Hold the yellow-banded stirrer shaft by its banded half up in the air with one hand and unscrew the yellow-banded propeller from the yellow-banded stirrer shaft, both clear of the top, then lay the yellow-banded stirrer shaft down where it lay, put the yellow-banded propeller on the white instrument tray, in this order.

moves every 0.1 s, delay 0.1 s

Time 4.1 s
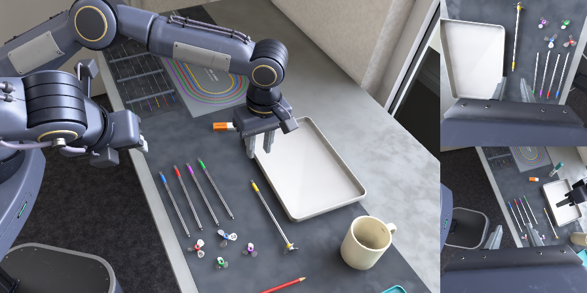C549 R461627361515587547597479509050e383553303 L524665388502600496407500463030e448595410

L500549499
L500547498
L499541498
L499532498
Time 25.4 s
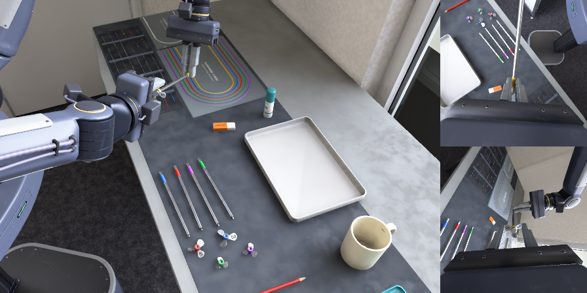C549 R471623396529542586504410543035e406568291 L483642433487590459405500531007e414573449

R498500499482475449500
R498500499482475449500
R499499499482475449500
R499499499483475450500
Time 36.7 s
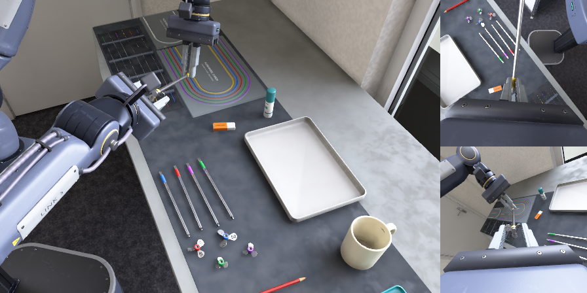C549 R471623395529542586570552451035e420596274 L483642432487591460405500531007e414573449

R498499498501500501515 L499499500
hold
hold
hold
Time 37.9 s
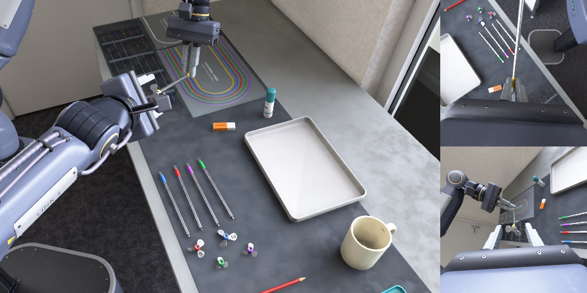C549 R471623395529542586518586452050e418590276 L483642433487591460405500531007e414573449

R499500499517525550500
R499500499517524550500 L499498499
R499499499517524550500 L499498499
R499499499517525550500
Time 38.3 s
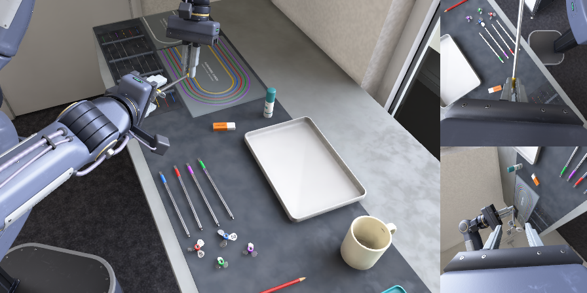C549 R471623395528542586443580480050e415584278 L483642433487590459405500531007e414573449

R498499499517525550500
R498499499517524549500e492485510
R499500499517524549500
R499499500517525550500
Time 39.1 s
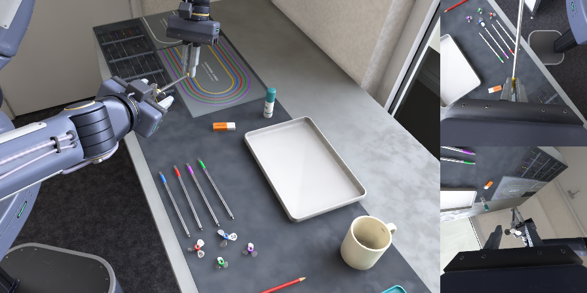C549 R471623395528542586429449549050e408572286 L483642433487590459405500531007e414573449

R499499499517525549500
R498500499517524549500
R498499500518524550500
R499500499518525551500
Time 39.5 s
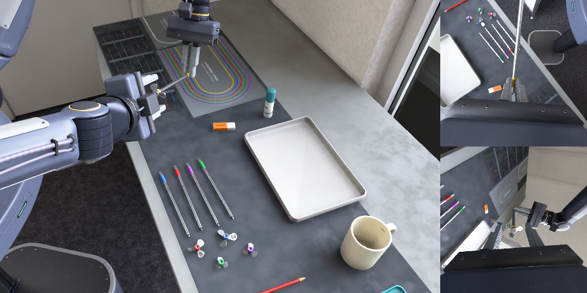C549 R471623395529542586499410544050e405568291 L483642433487591459405500531007e414573449

R499499499517525550500
R498499499517525550500
R498499500518525550500
R499499499517525550500
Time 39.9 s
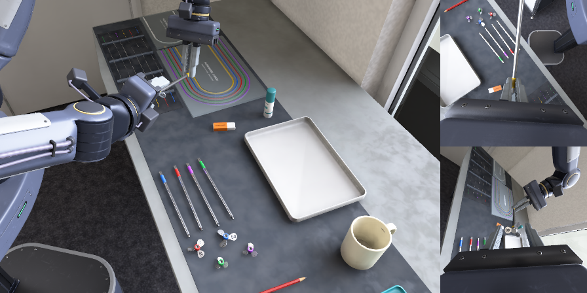C549 R471623395529542586570430511050e402564296 L483642433487591459405500531007e414573449

R499499499517525550500
R499499500517524549500
R499500499518525550500
R499499499518525550500
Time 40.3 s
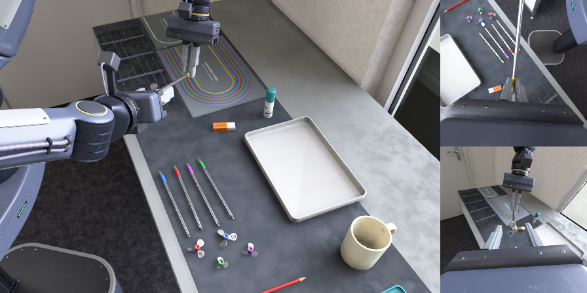C549 R471623396529542586596494471050e399562302 L483642433487591459405500531007e414573449

R498499499517523547500
R498499500511515530500
R499500499504506512500
hold
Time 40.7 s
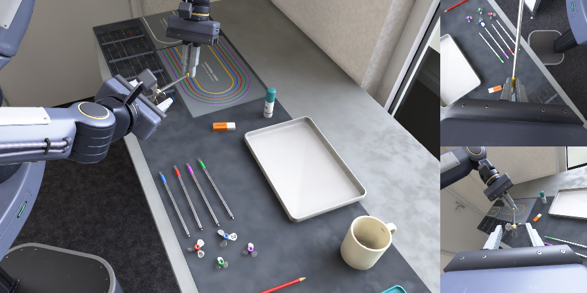C549 R471623396529542586573549452050e398561304 L483642433487590459405500531007e414573449

R499499499500500500480
hold
hold
hold
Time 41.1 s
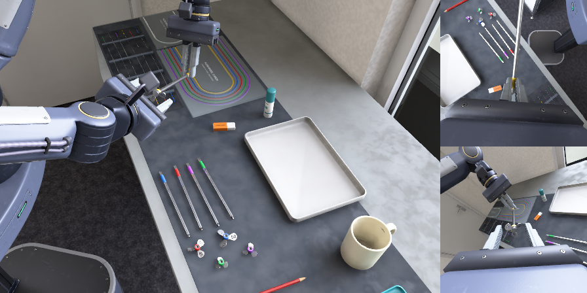C549 R471623396529542586572549452043e398561304 L483642433487590459405500531007e414573449

hold
hold
R498499499500500500494
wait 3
R499499499493490480500
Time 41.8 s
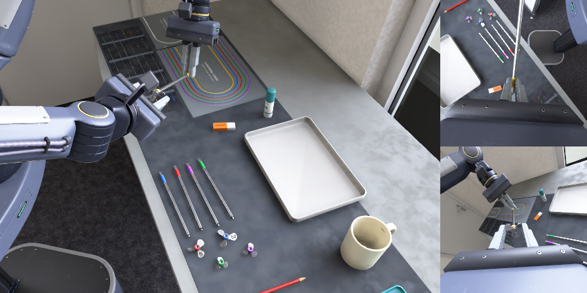C549 R471623396529542586572549452035e398561304 L483642433487590459405500531007e414573449

R499499499486480460500
R499500499482475449500
R498500499483475449500
R498499499483475450500
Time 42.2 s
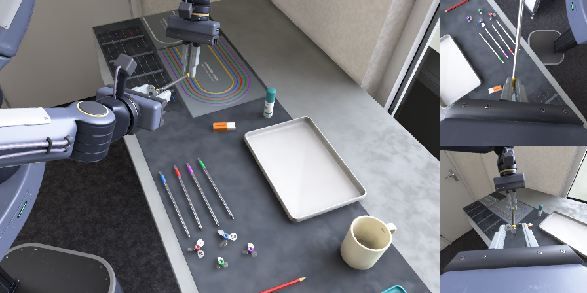C549 R471623396529542586596486475035e400562300 L483642433487590459405500531007e414573449

R498499499482475449500
R498499500482474448500
R498499499482475449500
R498499499482474449500
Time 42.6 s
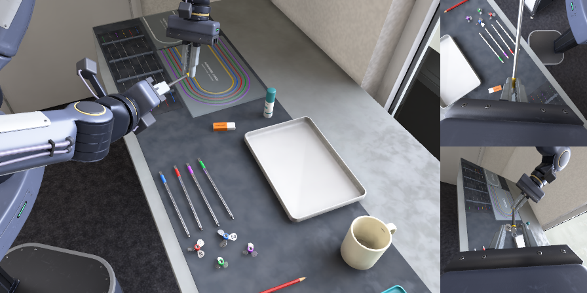C549 R471623395529542586563424516035e403565295 L483642433487590459405500531007e414573449

R498499499482474449500
R498500500482474450500
R498500499482475450500
R498500499482475449500
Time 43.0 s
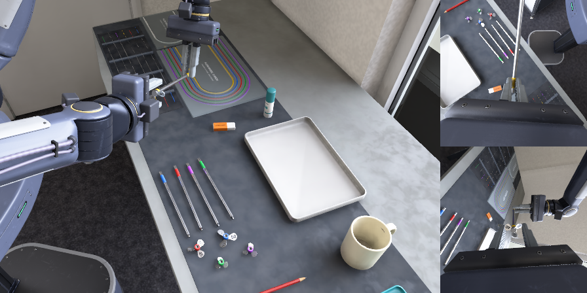C549 R471623395529542586489412547035e406569289 L483642433487590459405500531007e414573449

R498500499482475449500
R498500499483475450500e506509492
R499499499483476450500
R499499500482476450500 L499498499500499500500
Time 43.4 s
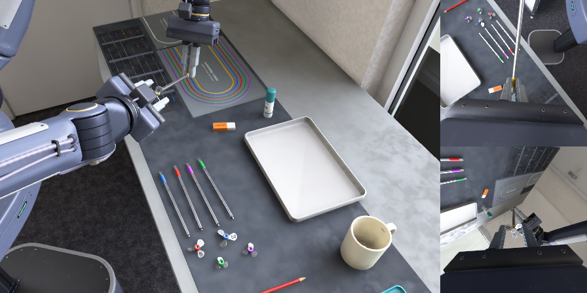C549 R471623395529542586421459546035e409574285 L483642433487591460405500531007e414573449

R498499499482475449500
R498499499482475449500
R498499499483475450500
R498499500483475450500
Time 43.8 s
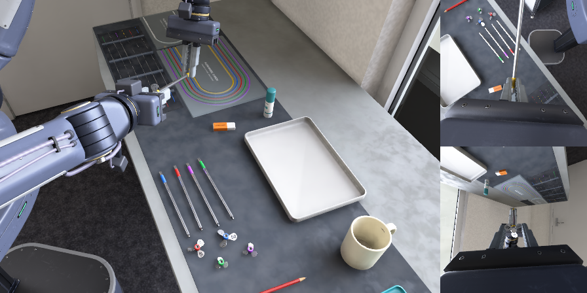C549 R471623395529542586407533515035e412578282 L483642433487591460405500531007e414573449

R499499500483475449500
R498500500483475451500
R498499499483475451500
R498499499483475449500
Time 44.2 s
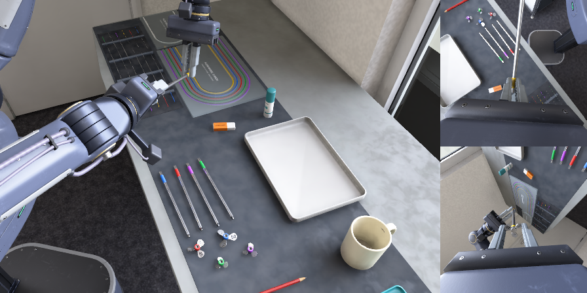C549 R471623395529542586453585474035e415584278 L483642433487591459405500531007e414573449

R498499499483475449500
R498499499482475449500
R498499499482475449500
R498499499483475449500
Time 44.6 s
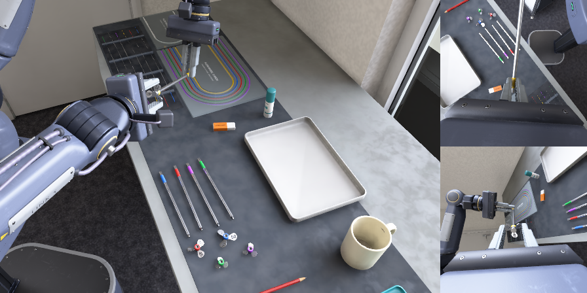C549 R471623395529542586531581450035e418591275 L483642433487590459405500531007e414573449

R498499498484476452500
R499498498490485470500
R499498499496493487500
R498498499
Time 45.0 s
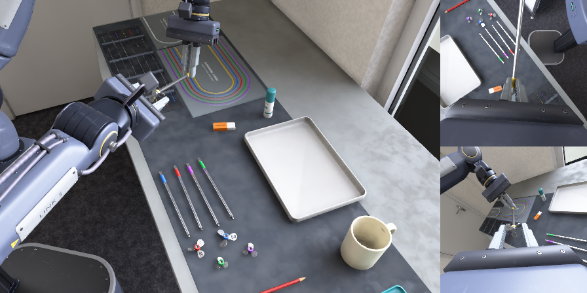C549 R471623395529542586573549452035e420597274 L483642432487590459405500531007e414573449

hold
R498499499501500500515
hold
hold
hold
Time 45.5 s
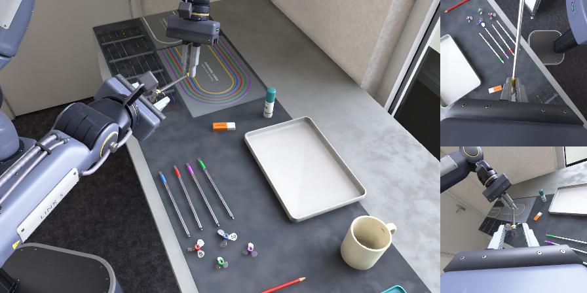C549 R471623395529542586573549452050e420597273 L483642433487591460405500531007e414573449

R498499499501502504500 L498499499
R498499499507510520500
R498499500513518538500
R499499499516523548500
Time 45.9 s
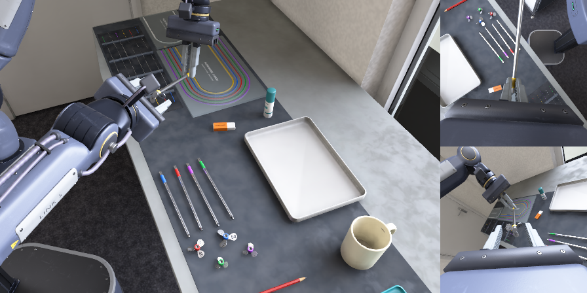C549 R471623395529542586558564450050e419594274 L483642433487591460405500531007e414573449

R499499499517525550500
R499499499517525550500
R498499499518525551500
R499499499518525551500
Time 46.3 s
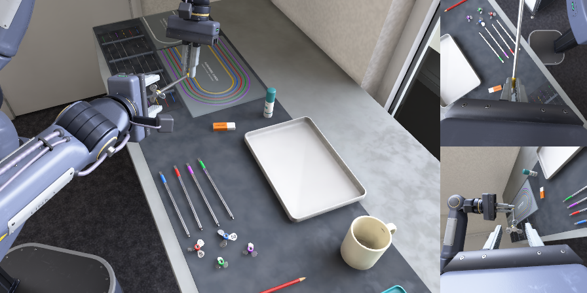C549 R471623395529542586483591461050e416587277 L483642433487591460405500531007e414573449

R499499499517525550500
R499499499517525550500
R499499500517525551500
R499500499517524550500
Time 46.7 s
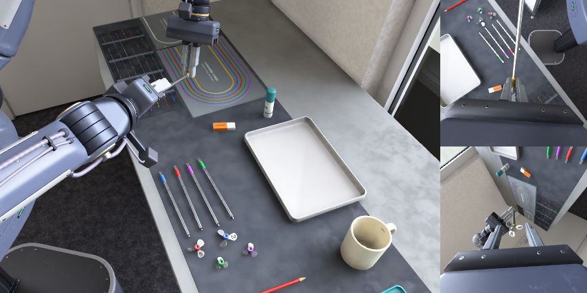C549 R471623395529542586418558499050e413580280 L483642433487591460405500531007e414573449

R499499499517524550500
R498499499517525550500
R498499500517525550500
R498499500518525551500
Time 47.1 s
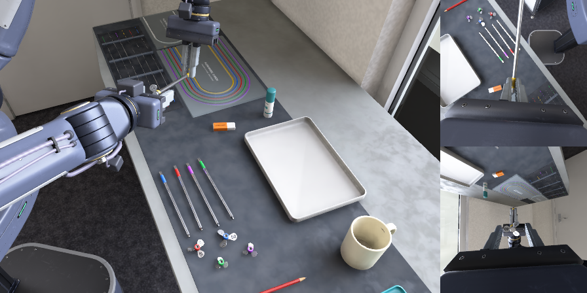C549 R471623395529542586408486538050e410575284 L483642433487591460405500531007e414573449

R499500499518524549500
R499499499517524549500
R499499499517524550500
R499499499518525551500
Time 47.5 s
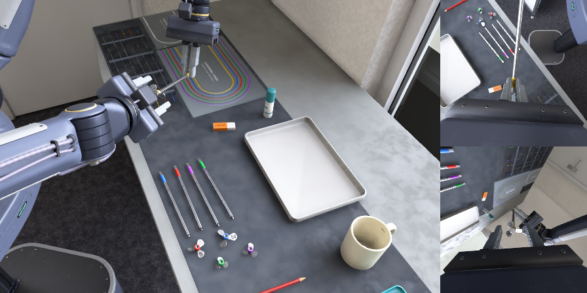C549 R471623395528542586458425551050e407571288 L483642433487591460405500531007e414573449

R498500499518525551500
R498500499517525551500
R499499500517525551500
R499498500518525551500
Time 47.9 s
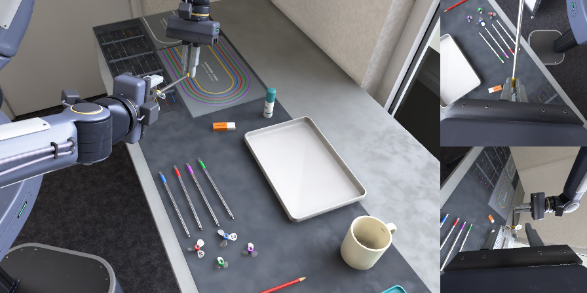C549 R471623395528542586537412531050e404566293 L483642433487591460405500531007e414573449

R499499499517525550500
R499500498517525550500
R498499499517525550500
R498500499518525550500
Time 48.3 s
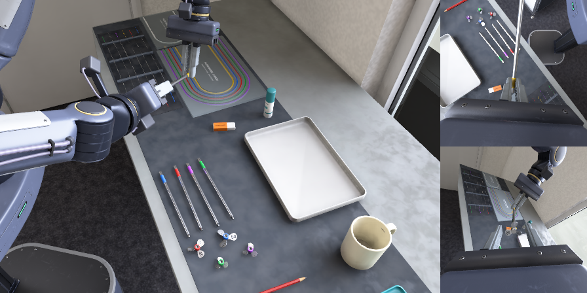C549 R471623395529542586590458491050e401563298 L483642433487591460405500531007e414573449

R499499500518525551500
R499499500517525550500
R499499500516524548500
R498499499511515530500
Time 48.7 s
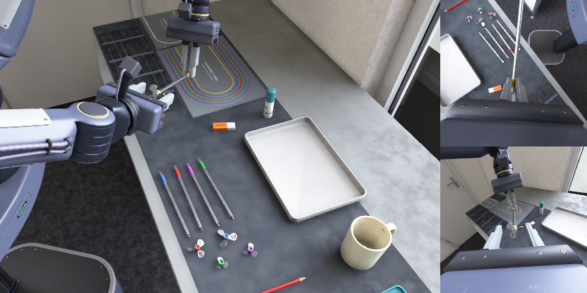C549 R471623395529542586585531457050e398561303 L483642433487591460405500531007e414573449

R499499499505506512500
hold
R499500499500500500480
R498500499
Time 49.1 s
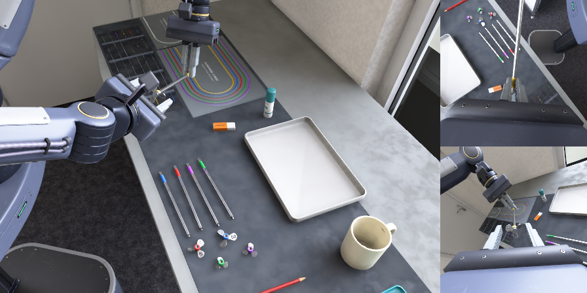C549 R471623395529542586573549452050e398561304 L483642433487591460405500531007e414573449

hold
hold
hold
hold
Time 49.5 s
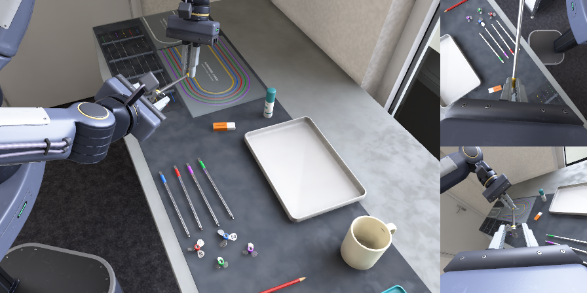C549 R471623395529542586573549452035e398561303 L483642433487591460405500531007e414573449

R499499499500500500494
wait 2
R498499499493491481500
R498499499487481462500
R498499499484477452500
R499499499484476452500
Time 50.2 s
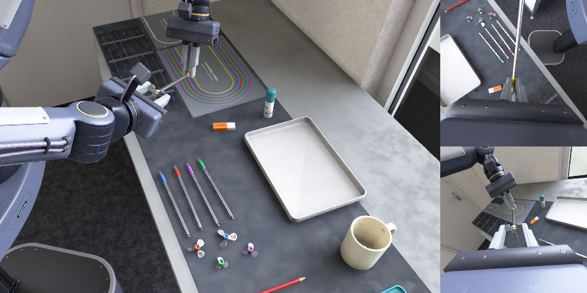C549 R471623395529542586591516462035e400562301 L483642433487591459405500531007e414573449

R498499500483476452500
R499499500483476451500
R498499499483476452500
R498499499483476452500
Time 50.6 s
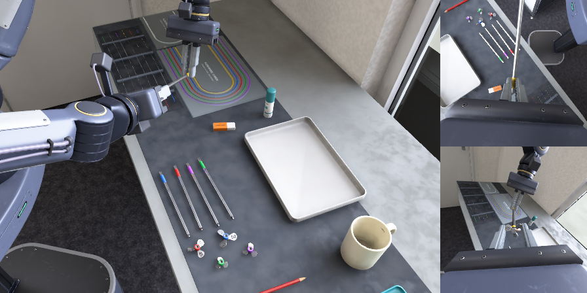C549 R471623395529542586585447497035e402565296 L483642433487590459405500531007e414573449

R498499499484476452500e507507491
R498500500483476452500
R498499500483475452500
R498499500483476452500
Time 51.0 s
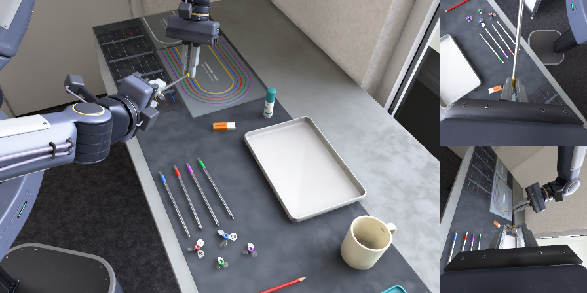C549 R471623395529542586528410534035e405567292 L483642433487590459405500531007e414573449

R499500499483476451500
R498500499483476451500
R498499499483476452500
R499499499483477453500
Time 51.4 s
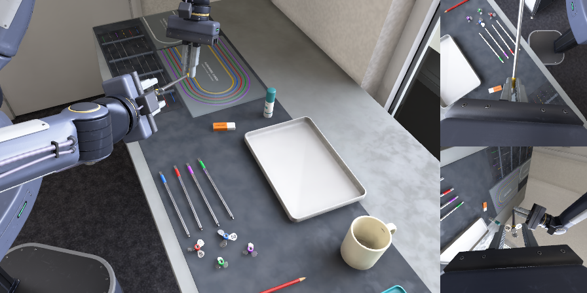C549 R471623395529542586453428550035e408572287 L483642433487591459405500531007e414573449

R499499500483477452500
R499500499484477451500
R499499499484476451500
R498499499483476452500
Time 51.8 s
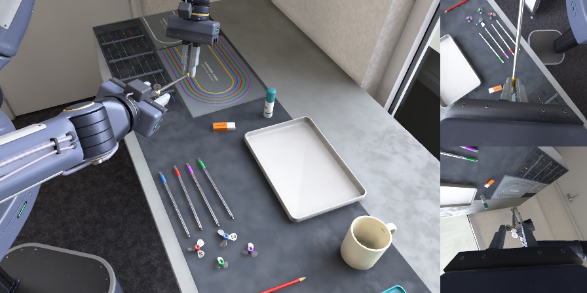C549 R471623395529542586407489536035e411577282 L483642433487591460405501531007e414572449

R498499500483477453500
R498499500484477452500
R498500499484476452500
R498499499484476451500
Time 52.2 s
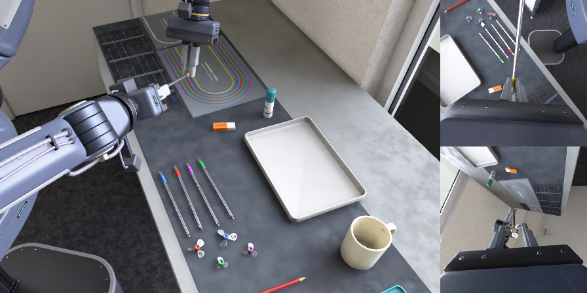C549 R471623395529542586417556500035e414581279 L483642433487591460405500531007e414573449

R498499500484476451500
R498499500484477452500
R499499499484477452500
R498499499483476452500
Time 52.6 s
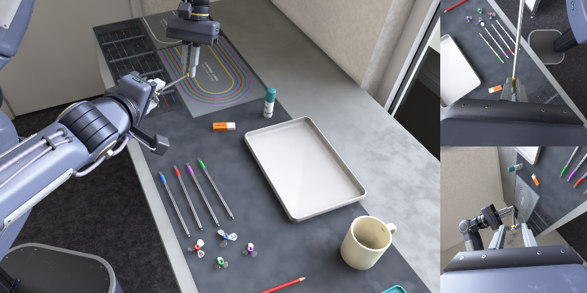C549 R471623395529542586478590463035e416587276 L483642433487591460405501531007e414572449

R499499498483476452500
R498499499484476451500
R498499498484476452500
R498498499485477455500
